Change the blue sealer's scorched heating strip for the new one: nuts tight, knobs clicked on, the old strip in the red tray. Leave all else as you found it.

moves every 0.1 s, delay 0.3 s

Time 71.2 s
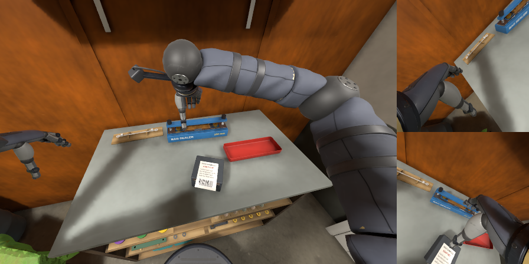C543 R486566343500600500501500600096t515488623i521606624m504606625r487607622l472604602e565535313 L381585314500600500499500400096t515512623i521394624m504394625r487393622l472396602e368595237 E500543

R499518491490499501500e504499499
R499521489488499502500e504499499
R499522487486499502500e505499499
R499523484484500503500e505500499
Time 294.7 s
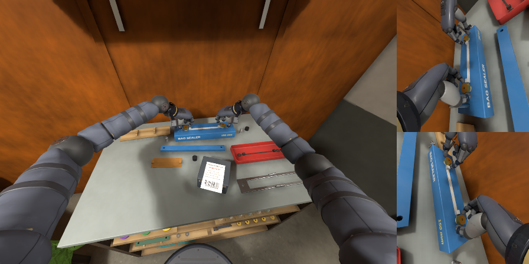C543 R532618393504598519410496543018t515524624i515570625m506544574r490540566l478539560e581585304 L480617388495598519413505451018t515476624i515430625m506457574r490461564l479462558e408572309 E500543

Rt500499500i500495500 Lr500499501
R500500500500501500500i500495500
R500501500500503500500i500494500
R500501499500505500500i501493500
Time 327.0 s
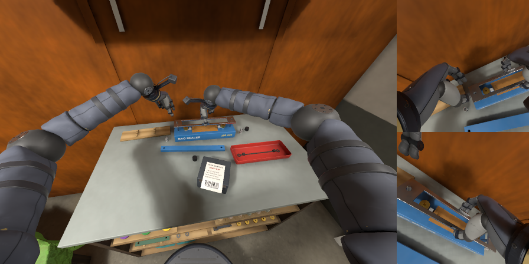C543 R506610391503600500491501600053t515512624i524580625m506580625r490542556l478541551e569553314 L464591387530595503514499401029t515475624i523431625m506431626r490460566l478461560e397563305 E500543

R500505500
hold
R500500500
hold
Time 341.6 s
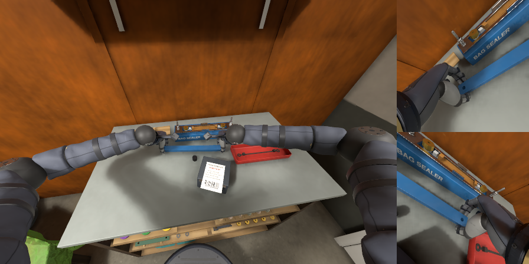C543 R527630361500600500499500600028t515524625i524567626m506567626r490540566l479539559e598560302 L453630361500600500501500400028t515475625i523432625m506433626r490460566l479461560e384575292 E500543

Rt502519494i499493497m500493496r500500497 Lt501491498i500502499m500505499l500500499
Rt502520494i499491497m500491496l501500497 Lt501483496i499504498m500509498r500500497l500500497
Ri499490497m500490496r500500497 Lt502477494i499507498m500510497
R500498500r500500497l501501498 L500499500i499508498r500500497l501500497
R500492500r500500497l500500498 L500492500t502480495r500500497l501499497
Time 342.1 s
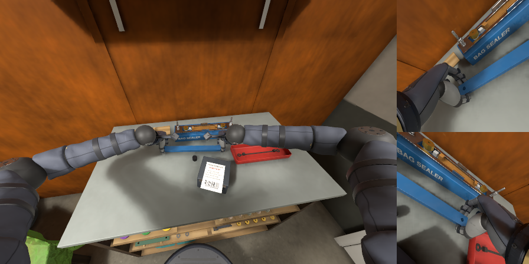C543 R527630361500600500499500600025t515527624i524567625m506567625r490540564l479539558e598560302 L453630361500600500501500400026t515476624i524434625m506434625r490460566l479461559e384575292 E500543

R500486500r500500497l500500498 L500485500m499510496
R500482500 L500481500r500500497l500500498e498489502
R500482500r499501497l500501498 L500483499r500500497l500500498
R500488500 L500489500
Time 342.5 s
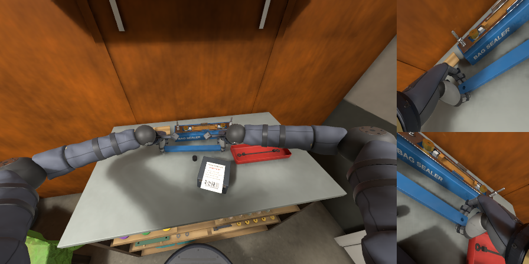C543 R527628361500600500499500600025t515527624i524566625m507567625r491540560l479540555e598559302 L453628361500600500501500400025t515474624i524434625m507434625r490460561l479460555e384574292 E500543

L500496500
Rr500501499l500501498 Lr500499498l500499499
hold
R500498500 L501498500
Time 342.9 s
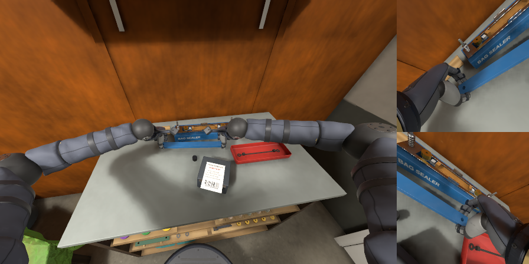C543 R527623361500600500499500600025t515527624i524566625m507567625r490541557l478541552e599557302 L453623361500600500501500400025t515474624i524434625m506434625r490460558l479460553e384571293 E500543

R503490506r500502499 L504490505i499509498r499498499l500499499
R507480514500499500500 L507480511500499500500
R511473523500498501500 L512472519500498500500
R515469530500498500500 L516469524500498500500
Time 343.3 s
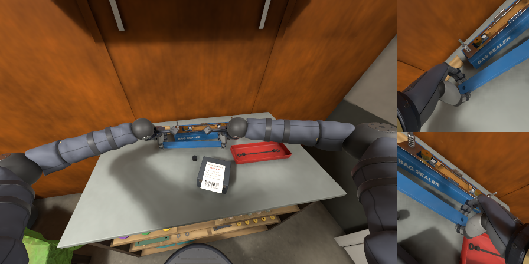C543 R527622362500600500499500600025t515527624i524566625m507567625r490542557l478541551e599556302 L453622361500600500501500400025t515474624i523434625m506434625r490459557l479459552e384571294 E500543

R517468534500497500500e498484501 L517467527500497500500
R517469535500497500500e496484502 L517468528500497500500
R517471536501497501500e495490503 L518470529500497500500
R517475536501497501500e492494505 L518475528500497501500
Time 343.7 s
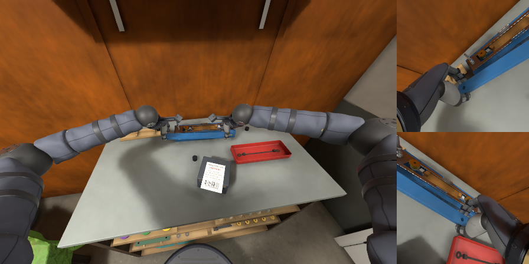C543 R532610373500600500496500600025t515527624i524566625m507567625r490543556l478541551e599550301 L458610370500600500503500400025t515474624i524434625m506434625r490458556l478458551e393566302 E500543

R516484532500498500500e490497506 L517484526
R512494526500498500500e490500505 L513495520500498500500
R507503515 L507503512e513500506
R502508506 L503509504e505502502
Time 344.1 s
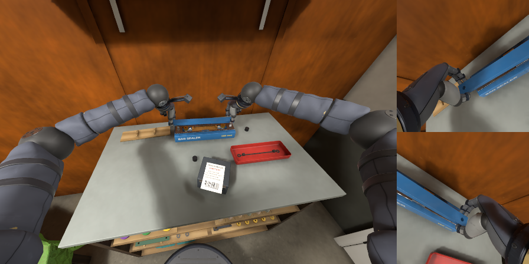C543 R540600388499600500492500600025t515527624i524566625m507567625r490543556l478541551e595548304 L466599382499600500508500400025t515474624i524434625m506434625r490458556l478458551e406561310 E500543

R500507501 L501506501
R500504499 L501504499501500500500
hold
R500500499
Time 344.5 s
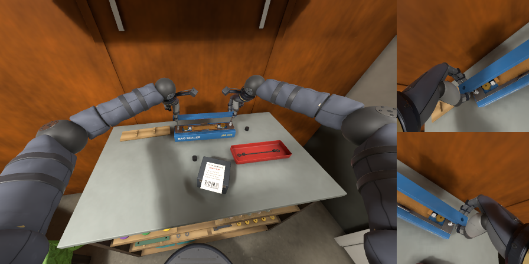C543 R543601394499600499490501600025t515527624i524566625m507567625r490543556l478541551e593548305 L469601387499600499509499400025t515474624i524434625m506434625r490458556l478458551e409561311 E500543

hold
hold
hold
hold
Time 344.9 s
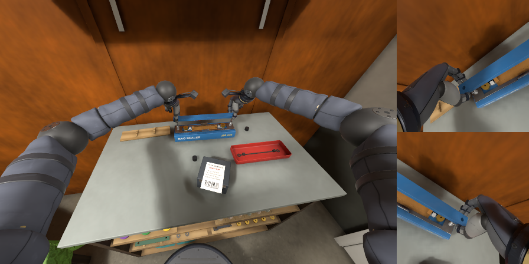C543 R543602394499600500491500600025t515527624i524566625m507567625r490543556l478541551e594548305 L469601387499600500509500400025t515474624i524434625m506434625r490458556l478458551e409561311 E500543

R500502500 L500503500
R499505501 L500506500
R499507501 L500507500
R500508500 L500507500
R500511499 L500511499
R500513499 L500514499
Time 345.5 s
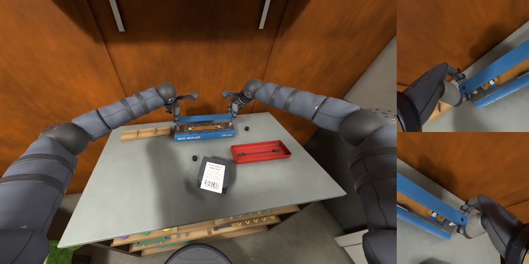C543 R543604394499600500491500600025t515527624i524566625m507567625r490543556l478541551e593549305 L469603387499600500509500400025t515474624i524434625m506434625r490458556l478458551e409563311 E500543

R499512499 L500513499
R499509500 L500508500
R500504500 L500504500
R500501499 L501502499
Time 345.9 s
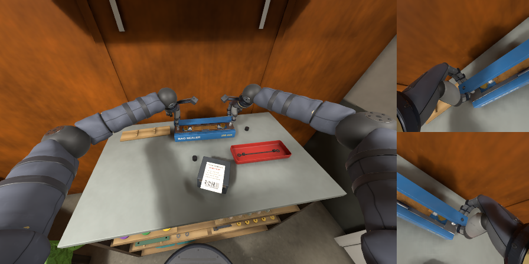C543 R543609394499600500491500600025t515527624i524566625m507566625r490543556l478541551e593552305 L469609387499600500510500400025t515474624i524434625m506434625r490458556l478458551e409565310 E500543

R500501499
hold
hold
Rt502515496i499493498m499492497 L500501500t501486496i499506498m500508497
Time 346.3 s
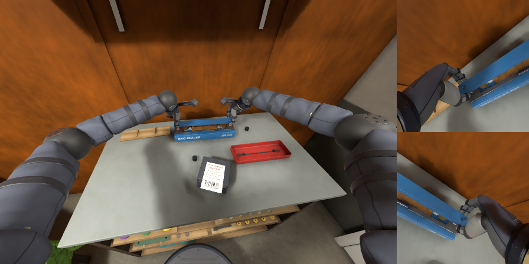C543 R543611394499600500491500600025t515527624i524566625m507566625r490543556l478541551e593553305 L469610387499600500510500400025t515474624i524434625m506434625r490458556l478458551e409566311 E500543

Rt501505499i500498499m500497499 Lt500495499i500502499m500503499
Rt500499500i500501500m500501500 Lt500501500i500499500m500499500
R500501500t500498500i500502500m500502500 Lt500502500i500498500m500498500
Rt500497500i500503500m500503500 Lt500503500i500497500m500497500
Rt500496500i500504500m500504500 Lt500504500i500496500m500496500
Rt500494500i500507500m500507500r500498504l500499503 Lt500507500i500492500m500492500r500500503l501502502
Rt500495500r500499503 Lt500505500r500501504l501503503
Rr500498506l501498506 Lr500500505l500502505
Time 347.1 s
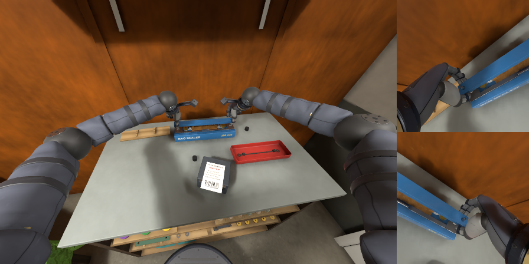C543 R543611394499600500491500600031t515523624i524569625m507570625r490543556l478541551e593553305 L469611387499600500509500400031t515477624i524431625m506431625r490458556l478458551e409566311 E500543

Rr500499504l501499503 Lr500500504
R500499500t500502500i500498500m500498500r500499506l501499505 L500498500t500497500i500503500m500503500r500501506l500500505
R500493500t501506500 L500489499t501492499i500502500r500502504
R501486500t500502500 L501479497500501500500t500498500i500502500m500502500r500501503
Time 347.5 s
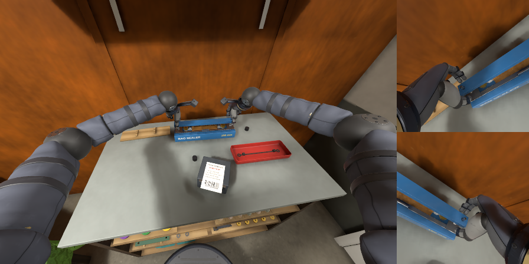C543 R543611394499600500491500600043t515518624i524576625m507576625r490541561l479539556e593553305 L469611387499600500509500400044t515483624i524424625m506424625r490458561l478461555e409566311 E500543

R504483500500499499500t500506499i499498500m500497499 L505474490500504500500t500494499i500503500m500503499r500501500l501500500
R508484501500498500500t500498500i500499500m500499500 L510475483500507500500t500502500i500501500m499500500r500500501l501500500e492487498
R516490503500497500500 L516484473500512500500m500499500
R524498505500496500500t500497501m500501501 L520494465499515500500
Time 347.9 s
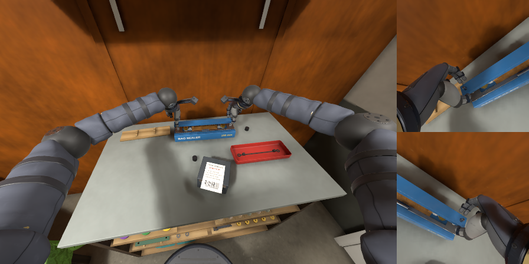C543 R543607394499600500490500600037t515522624i524574625m507574625r490540566l479539559e593551305 L470605386499600500508500400036t515478624i524426625m506427625r490460566l478461559e408563311 E500543

R528507507500495500500 L523503461499517500500
R531514507500495500500 L523509460500518500500
R531518507500495500500 L523515460500517499500
R529520507501495500500 L522520461499517500500e495508496
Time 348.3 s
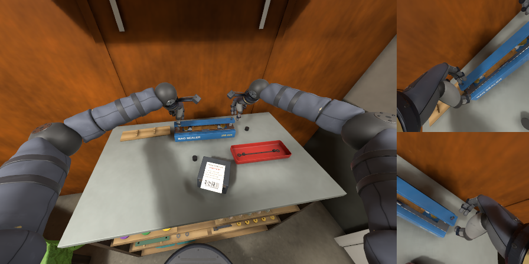C543 R551604396500600500485500599038t515520624i524573625m507573625r490540566l479539559e597552303 L477599374499600500489500401037t515479624i524427625m506426625r490460566l479461559e404562309 E500543

R527521506501496500500 L522524463499516500500
R524522505500496500500 L520528467499515499500
R519521504500497500500e499509500 L515531475500511499500
R512518503500498500500 L509531484500507500500
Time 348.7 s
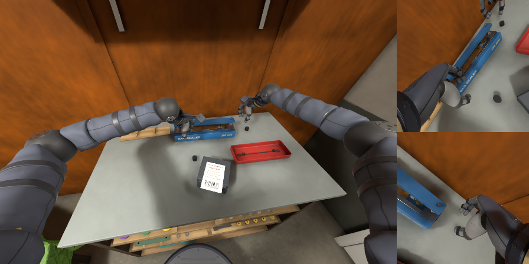C543 R564612399500600500478500598038t515520625i524573625m507573626r490540566l479539559e599558301 L487606356499600501464500407038t515479624i524427625m506426625r490460566l479461559e401567307 E500543

R506513502 L504524492
R503509501 L501516497
R501505500 L500509500
L500505500
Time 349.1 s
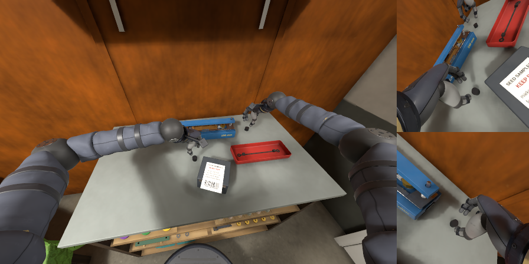C543 R571621400500600500474500597038t515520625i524573625m507573626r490540566l479539559e598562301 L492619347500600500451500413038t515479624i524427625m506426625r490460566l479461559e401574305 E500543

R500500500
R500500500
R500500500500499500500
hold
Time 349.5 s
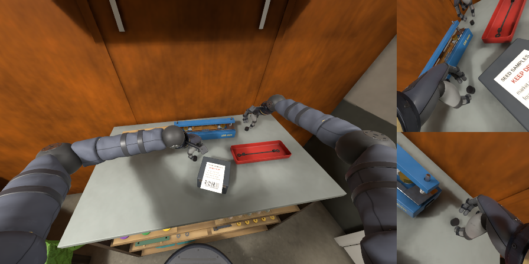C543 R572623401500600500474500597038t515520625i524573625m507573626r490540566l479539559e598562301 L492623346500600500451500413038t515479624i524427625m506426625r490460566l479461559e402575305 E500543

R500500499
hold
hold
R500510499 L500510500
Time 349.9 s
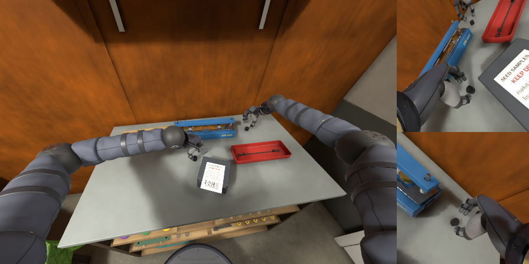C543 R572623401500600500473500596038t515520625i524573625m507573626r490540566l479539559e598563301 L492623346500600500451500413038t515479624i524427625m506426625r490460566l479461559e402575305 E500543

R500519499 L500519500
R500520499 L500520499
R500514500 L500515499
R500508499 L500508499
